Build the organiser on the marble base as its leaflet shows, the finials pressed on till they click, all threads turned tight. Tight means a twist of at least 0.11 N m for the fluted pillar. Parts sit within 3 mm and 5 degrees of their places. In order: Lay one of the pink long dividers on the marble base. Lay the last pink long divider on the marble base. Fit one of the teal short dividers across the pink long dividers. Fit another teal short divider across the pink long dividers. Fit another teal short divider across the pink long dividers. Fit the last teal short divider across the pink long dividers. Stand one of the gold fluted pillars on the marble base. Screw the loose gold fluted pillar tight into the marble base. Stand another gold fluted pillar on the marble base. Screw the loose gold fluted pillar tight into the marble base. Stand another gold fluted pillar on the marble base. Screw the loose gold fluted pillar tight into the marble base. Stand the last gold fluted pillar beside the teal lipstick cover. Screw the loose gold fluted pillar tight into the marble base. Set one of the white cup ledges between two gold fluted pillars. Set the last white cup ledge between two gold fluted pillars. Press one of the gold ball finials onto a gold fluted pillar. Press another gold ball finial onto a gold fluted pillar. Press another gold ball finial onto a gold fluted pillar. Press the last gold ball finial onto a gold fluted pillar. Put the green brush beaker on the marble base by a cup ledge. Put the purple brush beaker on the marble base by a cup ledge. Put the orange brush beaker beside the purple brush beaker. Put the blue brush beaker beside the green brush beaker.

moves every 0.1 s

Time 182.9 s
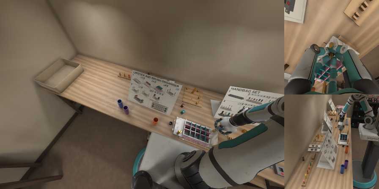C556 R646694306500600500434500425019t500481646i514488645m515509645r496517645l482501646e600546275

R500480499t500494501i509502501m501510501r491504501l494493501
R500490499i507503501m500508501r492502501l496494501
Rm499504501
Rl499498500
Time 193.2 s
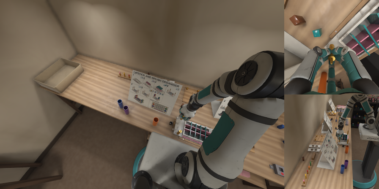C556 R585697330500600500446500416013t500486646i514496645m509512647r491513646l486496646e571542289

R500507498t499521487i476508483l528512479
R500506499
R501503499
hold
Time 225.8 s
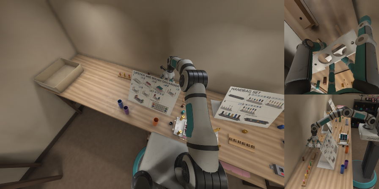C556 R564694420500600501597500475058t500463646i600467640m522531646r479531646l401468640e560589328

R536462477i499501501l502500501
R550477474499501500500m496492497l505502503
R558490472i499500500r504491497
R561495472499501500500i500499500
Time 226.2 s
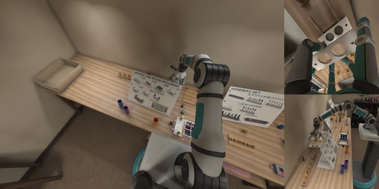C556 R585686409500600501597501474058t500463646i598468641m521531646r479530646l405469643e569575321

R562497471500502500500i500499500l503501502
R562498470500502500500i499501501l503501501
R559498466i500501500m497492497
R555498461500501500500
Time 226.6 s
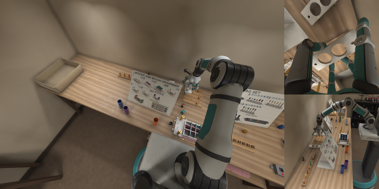C556 R611685396499600501596501472058t500463646i598468641m522530646r479530646l408470644e581569315

R549497454500502500500l503501501
R543497447i499500500m497492498
R534497442499502499500
R525498437i497501502
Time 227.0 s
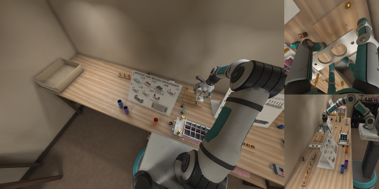C556 R627685376499600501595501469058t500463646i597469641m522530646r479530646l411471645e589560304

R518498434500502500500i496501502
R513498433
R510497433499501500500
R509498433499501499500i497501501r503490497
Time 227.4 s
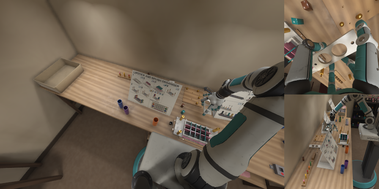C556 R634684345499600501594501467058t500463646i593470643m522530646r479530646l411471645e591549290

R509498432499502500500
R510498432i497501501
R510498433499501500500
R509498433
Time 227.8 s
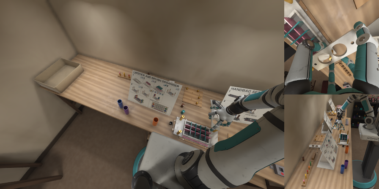C556 R638684316499600501594501466058t500463646i590471645m522530646r478530646l411471645e591542276

R509499434499502500500
R509500436
R507505450
R504513471
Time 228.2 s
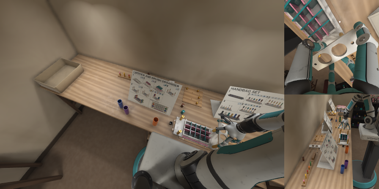C556 R641685292499600501593501464058t500463646i590471645m522530646r478530646l411471645e592538265

R502515489
hold
R500501500500501499500
hold
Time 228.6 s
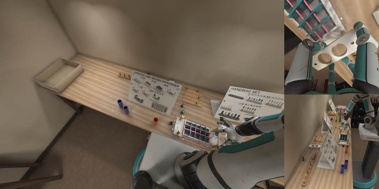C556 R642689291500600501593501463058t500463646i590471645m522530646r478530646l411471645e594540265

R499499499500500500500
hold
hold
Rm498491497
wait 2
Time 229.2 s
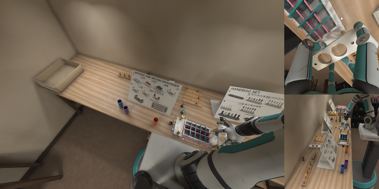C556 R642689291499600500593501464058t500463646i590471645m522530646r478530646l411471645e594540265

R499500500
R498502500
R498503500
R498504500
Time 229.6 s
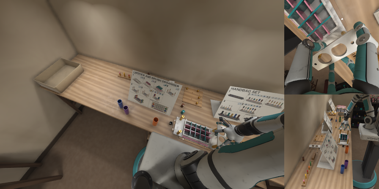C556 R641690291499600500593501463058t500463646i590471645m522530646r478530646l411471645e595540266

R499505500
R500506500
R500506499
R499505499
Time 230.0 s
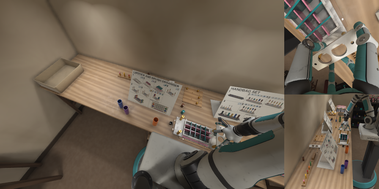C556 R641692291499600500593501464058t500463646i590471645m522530646r478530646l411471645e597541267

R499503499
hold
hold
hold
R500502500
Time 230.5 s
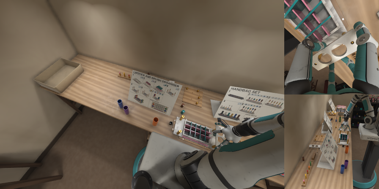C556 R641693291499600500593501464058t500463646i590471645m522530646r478530646l411471645e598542267

R500505500
R500507499
R500506499
R500503499
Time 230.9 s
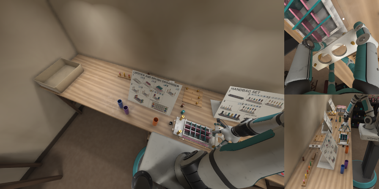C556 R641696291499600500593501464058t500463646i590471645m522530646r478530646l411471645e600543268

hold
R499500499
hold
Rt500509497m498494498r502493498
Rt500503499m499498499r501498499
R500499500t500499500m501500500r499500500
Rr499500500
Rt500499500m501500500r499500500
R500499499m501501500r499501500
Rt500497500m502503500r498503500
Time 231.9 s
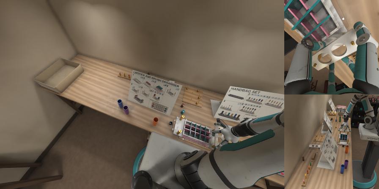C556 R641696291499600500593501464062t500460647i590471645m523531646r478531646l411471645e600543268

Rt500494500i508498496m504505500r496505500l492497496
R500498499t500495500i513496493m503504500l487496492
R499489499i513496492l487496492
R499479499i512496491m501501501l488496492
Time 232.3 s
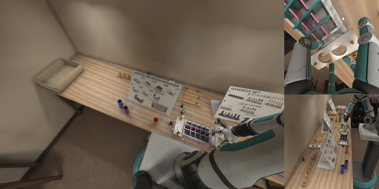C556 R641695291499600500593501463073t500455647i601468639m526536646r474536646l400468639e598542267

R499476500i511496492l491497494
R500479500l493497494
R500487499i505498496l494498495
hold
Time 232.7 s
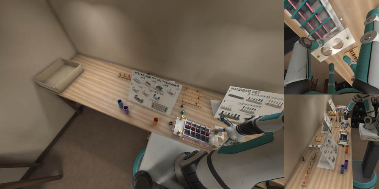C556 R641686291500600500593501464074t500455647i612464630m527536647r474536646l390464632e593538264

Ri501500499
hold
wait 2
R500500500
hold
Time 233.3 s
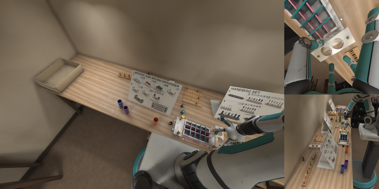C556 R641686291499600500593501463074t500455647i612464629m527536647r474536646l388464630e593538264

hold
R499499500
hold
hold
R498497512
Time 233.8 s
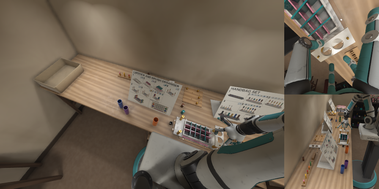C556 R641686291499600500593501464074t500455647i612464629m527536647r474536646l388464630e592538264

R495495526
R492493542500499500500
R491492553500498500500
R491494561500498499500
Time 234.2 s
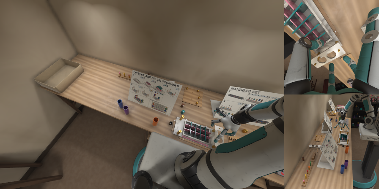C556 R638684308500600500594500465074t500455647i612464629m527536647r474536646l388464630e590539271

R492498563500498500500
R492500564
R493500565501498500500
R493500565501498500500
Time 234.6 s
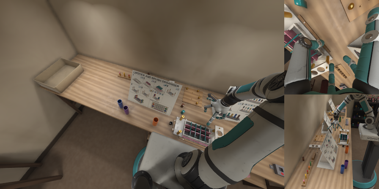C556 R635683336500600499594499467074t500455647i612464629m527536647r474536646l388464630e590545284

R493501565501498500500
R492501564501498500500
R491501564501497500500
R489501562501497500500
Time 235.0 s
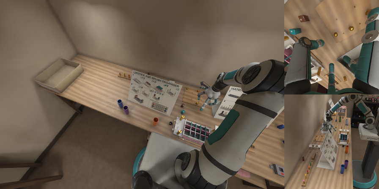C556 R631684364500600499596499471074t500455647i612464629m527536647r474536646l388464630e590555299

R485502560501497500500
R478502556501497500500
R471503551501497500500
R464503543501497500500
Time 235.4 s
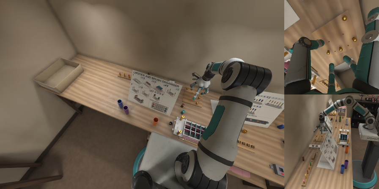C556 R622685389500600499597499475074t500455647i612464629m527536647r474536646l388464630e586567311

R459504536501497500500
R455504530501496500500
R454505525501496500500
R455507522501497501500
